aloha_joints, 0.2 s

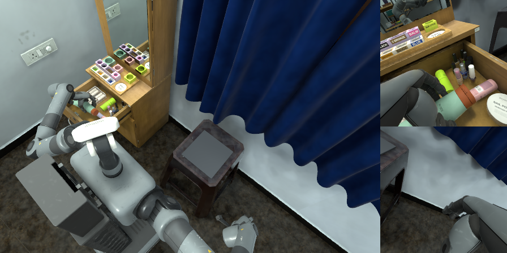R joints 38 127 -83 125 -139 12 -106, 338 -469 132, 0 0 -100, 97 -25 0, 96, tips 17 -13 122, 29 106 123, 6 107 125, -18 107 121. L joints -38 35 44 103 81 -73 -28, 246 589 82, -4 -28 -96, -100 -7 6, 42, tips 17 -16 123, 26 -74 124, 6 -75 124, -13 -42 57. Torso joints 413. Base. Camera -47 -330 1365, 43 28 -86, 68 -72 11
[-0.655, 0.611, 0.768, 1.804, 1.409, -1.278, -0.495, 0.44, 0.017, -0.016, 0.123, 0.026, -0.074, 0.124, 0.006, -0.075, 0.124, -0.013, -0.042, 0.057, 0.660, 2.213, -1.454, 2.179, -2.420, 0.218, -1.847, 1.00, 0.017, -0.013, 0.122, 0.029, 0.106, 0.123, 0.006, 0.107, 0.125, -0.018, 0.107, 0.121, 0.413, 0.000, 0.000, 0.000]

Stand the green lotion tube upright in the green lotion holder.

[-0.710, 0.610, 0.823, 1.976, 1.380, -1.285, -0.412, 0.28, 0.019, -0.035, 0.120, 0.025, -0.065, 0.123, 0.006, -0.065, 0.122, -0.013, -0.042, 0.057, 0.660, 2.213, -1.455, 2.178, -2.420, 0.217, -1.847, 1.00, 0.017, -0.013, 0.122, 0.029, 0.106, 0.124, 0.006, 0.107, 0.125, -0.018, 0.107, 0.121, 0.413, 0.000, 0.000, 0.000]
